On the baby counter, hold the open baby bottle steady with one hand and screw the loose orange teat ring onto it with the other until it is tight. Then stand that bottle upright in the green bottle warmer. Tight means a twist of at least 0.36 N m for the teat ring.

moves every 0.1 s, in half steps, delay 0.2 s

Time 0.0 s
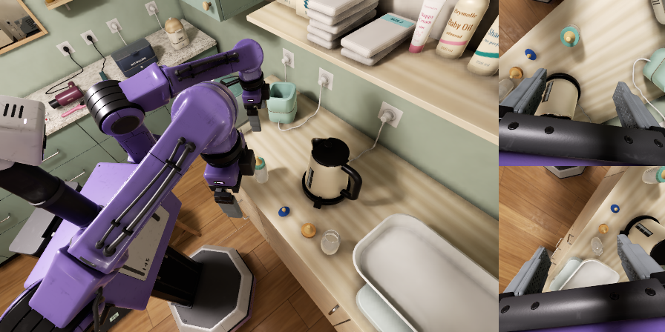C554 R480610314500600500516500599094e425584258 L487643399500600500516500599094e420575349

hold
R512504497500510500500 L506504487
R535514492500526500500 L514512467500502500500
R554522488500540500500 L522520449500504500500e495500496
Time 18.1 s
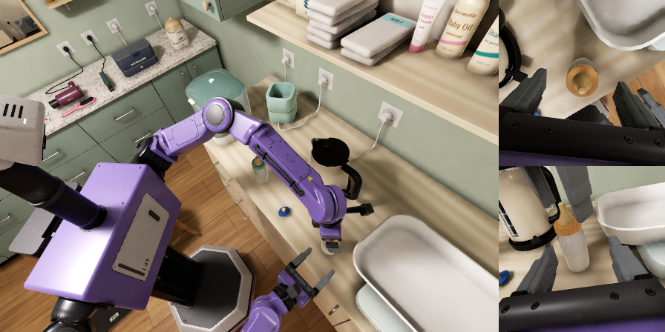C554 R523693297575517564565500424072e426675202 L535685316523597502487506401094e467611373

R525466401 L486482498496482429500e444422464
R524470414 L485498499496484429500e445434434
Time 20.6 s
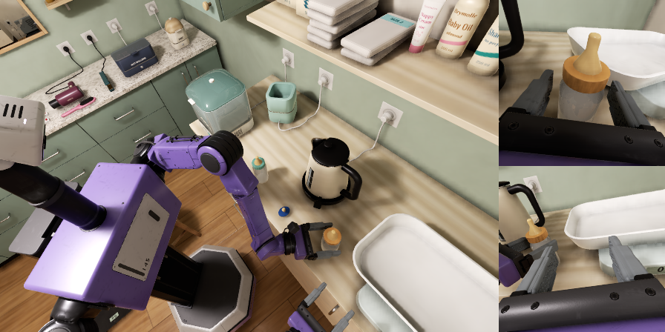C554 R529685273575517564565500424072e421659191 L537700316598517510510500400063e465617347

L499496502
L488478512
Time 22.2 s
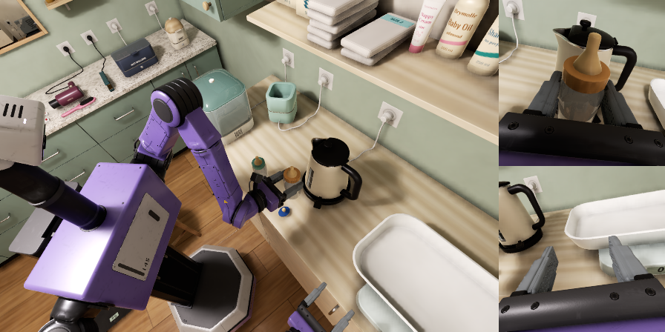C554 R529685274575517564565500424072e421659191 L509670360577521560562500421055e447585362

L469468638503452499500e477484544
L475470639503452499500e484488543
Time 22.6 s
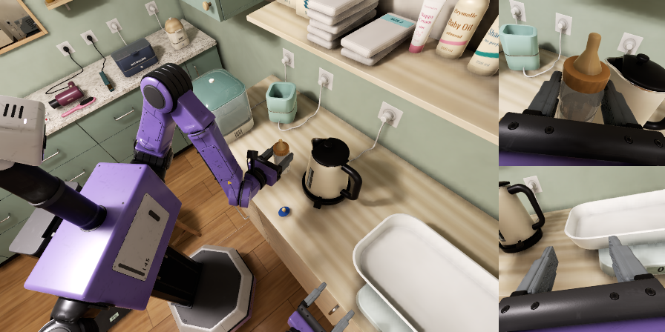C554 R529685273575517564565500424072e421659191 L503664383558521579581500441055e441581370

L490476637504454497500e501506545
L497478636504464497500e497506556
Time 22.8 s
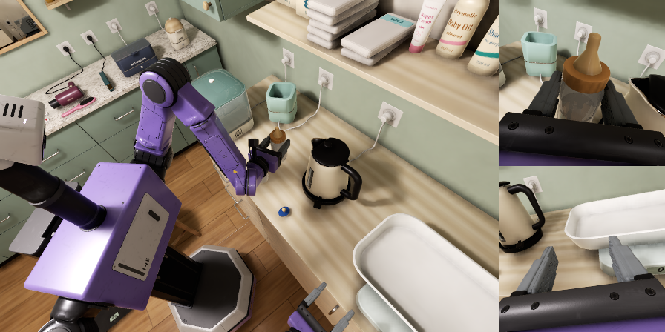C554 R529685274575517564565500424072e421659191 L501662395546520587588501453055e440580374

L501478636503478499500e489508570
L507480634e478508583
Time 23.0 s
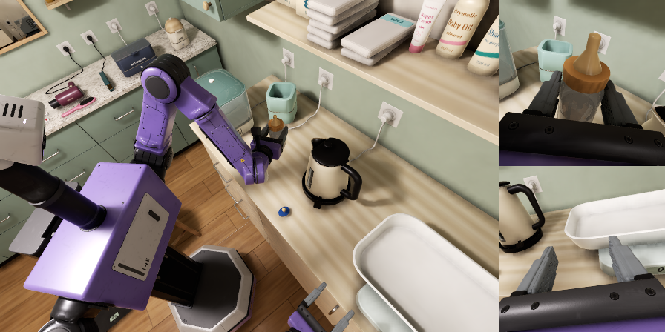C554 R529685273575517564565500424072e421659191 L500660407534519592594500466055e440580378

L508482635e471510588
L509486633e469514587
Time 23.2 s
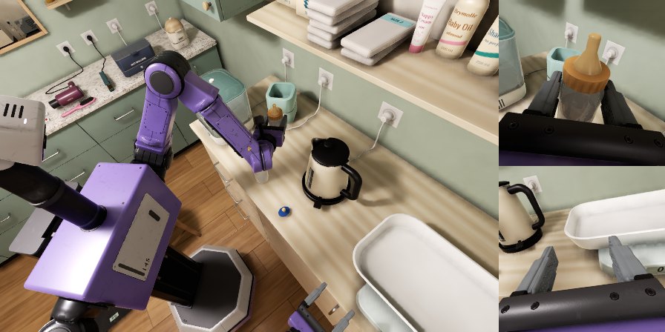C554 R529685273575518564565500424072e421659191 L501659418526518595597500474055e440581384

L511490634e471518584
L512494632e480518559
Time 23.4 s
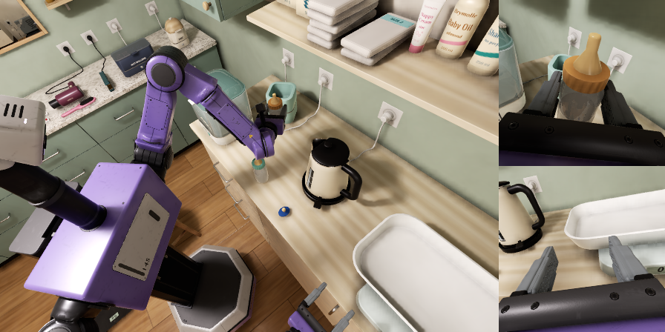C554 R529685274575517564565500424072e421659191 L501657430524518595597500475055e437582391

L514496633e496510522
L514500633e517506488
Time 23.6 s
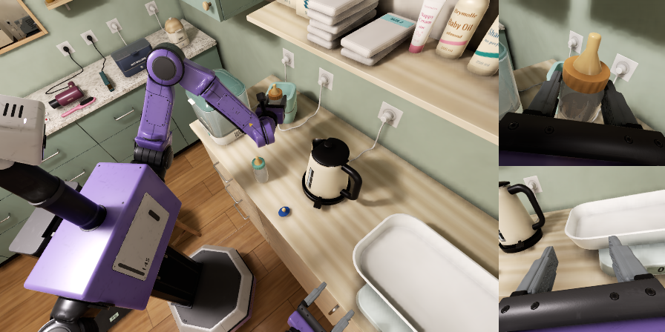C554 R529685274575517564565500424072e421659191 L502656438524518595597500475055e435583399

L516502629e535508473
L514504618e541516480
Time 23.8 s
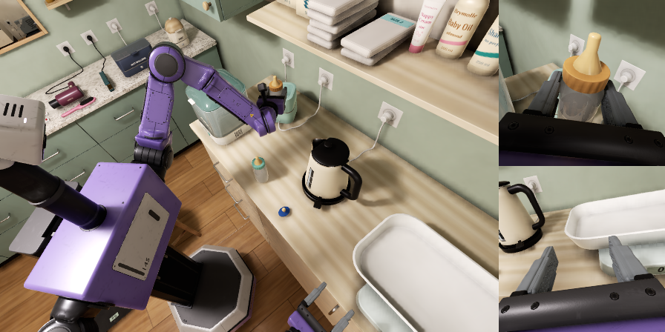C554 R529685274575518564565500424072e421659191 L503656453524518595597500475055e434584402

L514506604e533524505
L512508586e520526523
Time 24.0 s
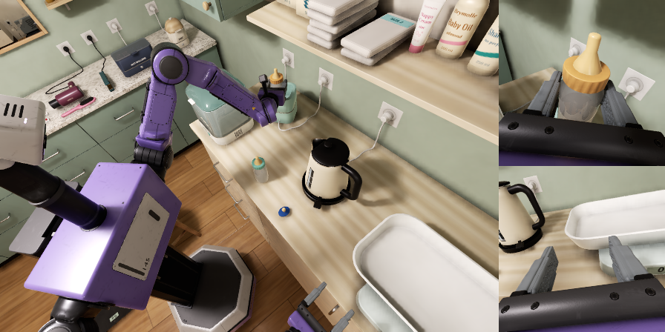C554 R529685274575517564565500424072e421659191 L505657464524518595597500475055e436585400

L510510567e512526530
L507506541
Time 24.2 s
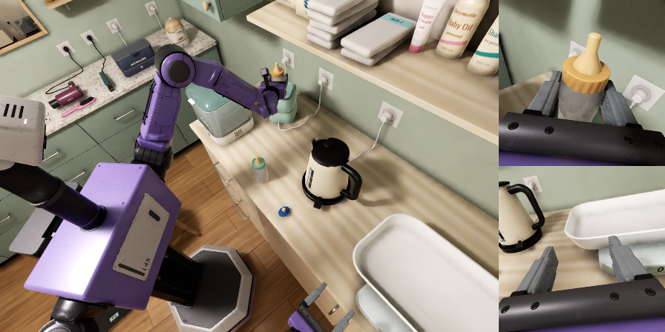C554 R529685273575518564565500424072e421659191 L506657473524518595597500475055e439586399

L502502519
L500498504
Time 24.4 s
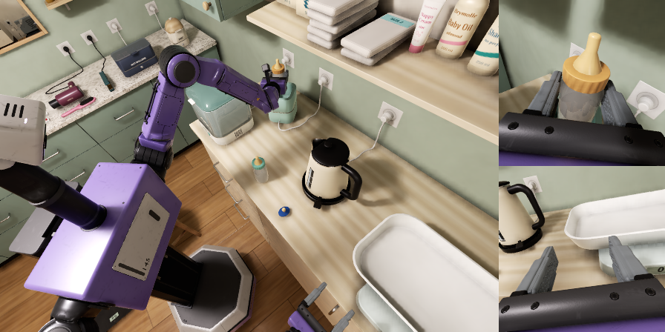C554 R529685274575518564565500424072e421659191 L507658480524518595597500475055e440589402

hold
hold
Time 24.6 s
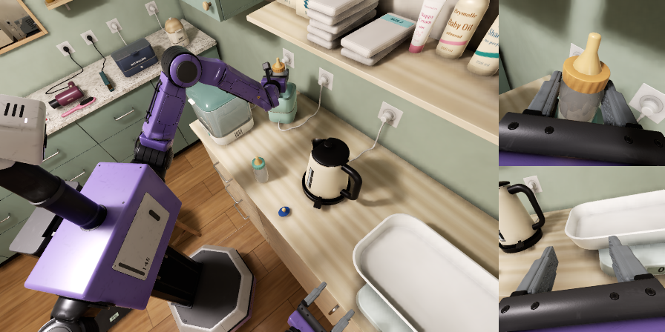C554 R529685274575518564565500424072e421659191 L508659482525518595597500475055e441590403

L500520500
L500542500
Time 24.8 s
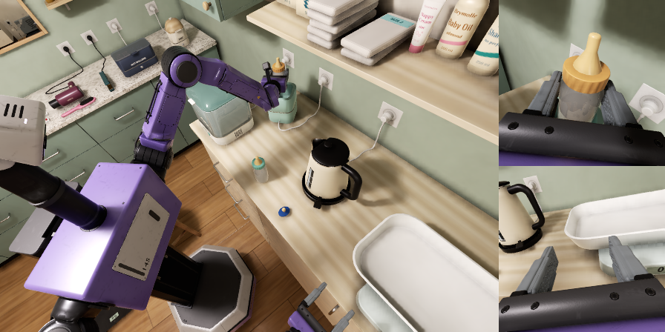C554 R529685274575518564565500424072e421659191 L508659482525518595597500475055e441590403

L500564500e532536513
L500572500e534542516
